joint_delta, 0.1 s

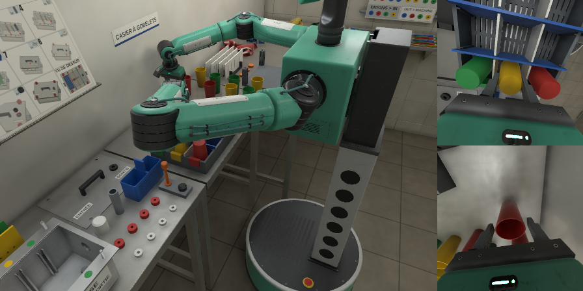R joints 94 9 -105 59 -87 89 -44, 731 -76 939, 1 -21 -98, 100 5 0, 74. L joints 110 58 -120 123 -87 74 -25, 473 275 939, -1 0 -100, -100 -5 1, 48. Torso joints 619. Base. Camera -105 993 1618, 40 -68 -61, -88 -48 -4

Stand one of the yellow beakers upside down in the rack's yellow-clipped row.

R501498498498499502501477 L499500500500499499501511 B500500500
